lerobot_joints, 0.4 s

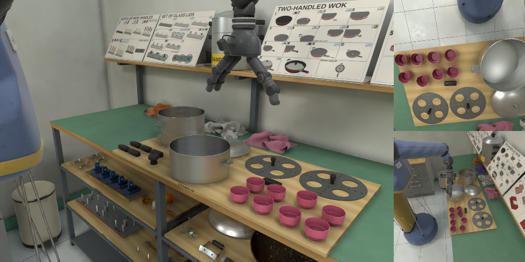R joints 129 38 -128 120 -65 20 77, 661 -212 307, 0 0 -100, 0 100 0, 152, tips 0 -118 157, 15 119 160, -15 119 160. Torso joints 786. Camera 90 -803 473, 55 77 -31, 81 -58 0
{"j1.pos": 129.4, "j2.pos": 37.6, "j3.pos": -127.5, "j4.pos": 120.3, "j5.pos": -65.1, "j6.pos": 20.4, "j7.pos": 77.2, "grip.pos": 100, "thumb_x.pos": 0.0, "thumb_y.pos": -118.5, "thumb_z.pos": 156.7, "index_x.pos": 15.2, "index_y.pos": 118.5, "index_z.pos": 160.2, "middle_x.pos": -15.2, "middle_y.pos": 118.5, "middle_z.pos": 160.2, "t1.pos": 786.1}

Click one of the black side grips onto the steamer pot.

{"j1.pos": 129.4, "j2.pos": 37.5, "j3.pos": -127.5, "j4.pos": 120.3, "j5.pos": -65.1, "j6.pos": 20.5, "j7.pos": 77.2, "grip.pos": 100, "thumb_x.pos": 0.0, "thumb_y.pos": -118.5, "thumb_z.pos": 156.7, "index_x.pos": 15.2, "index_y.pos": 118.9, "index_z.pos": 159.9, "middle_x.pos": -15.2, "middle_y.pos": 118.9, "middle_z.pos": 159.9, "t1.pos": 786.1}
